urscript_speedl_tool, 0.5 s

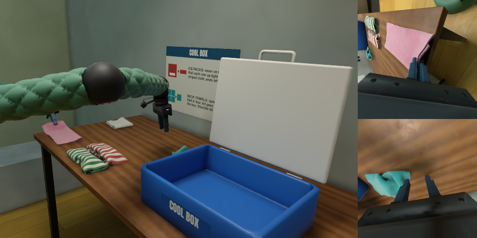R -59 394 1234, 11 99 8, -50 -1 86, 40. L -727 485 1538, 46 70 -55, -45 71 54, 4. Camera 525, 1 27 96, 100 -3 0

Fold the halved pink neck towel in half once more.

speedl(in_tool([0.000, 0.000, 0.000, 0.00, 0.00, 0.00]), a=5) # right
rq_move(163) # right
speedl(in_tool([-0.001, -0.107, -0.006, -0.53, -0.01, 0.00]), a=5) # left
rq_move(252) # left
